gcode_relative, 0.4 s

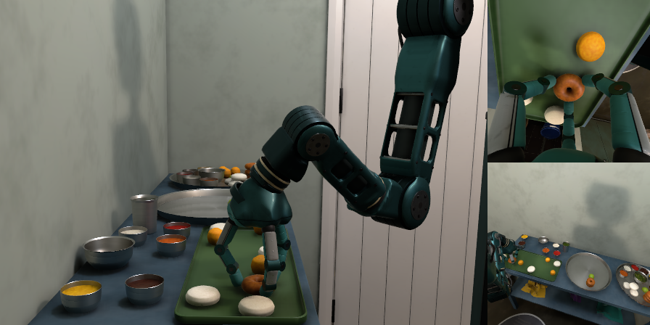R 376 197 24, 0 0 -100, -99 15 0, 49, tips 0 -32 152, 29 16 153, -28 16 152. Base. Camera 343 953 323, 8 -99 -15, -100 -8 1

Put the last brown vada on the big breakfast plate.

G91 G1 X0.0 Y0.1 Z6.4 A0.0 B0.0 C0.0 S33.1
M100 (thumb) 0.0 1.0 0.0
M100 (index) -1.1 -1.0 -0.5
M100 (middle) 1.0 -1.0 -0.5
